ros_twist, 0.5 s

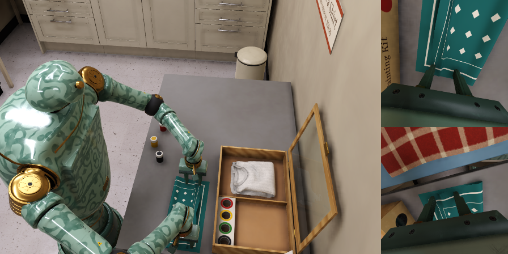R 467 -136 14, 2 3 -100, -100 3 -2, 44. L 466 145 14, 0 -4 -100, -100 1 0, 44. Base. Camera 579 -725 1261, -10 69 -72, 99 13 -1

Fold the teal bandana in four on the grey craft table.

right_twist: {linear: {x: 0.000, y: 0.000, z: -0.004}, angular: {x: 0.00, y: 0.00, z: 0.00}}
right_gripper: {position: 0.044}
left_twist: {linear: {x: -0.001, y: 0.000, z: -0.006}, angular: {x: 0.00, y: 0.00, z: 0.00}}
left_gripper: {position: 0.044}
cmd_vel: {linear: {x: 0.000, y: 0.000}, angular: {z: 0.000}}
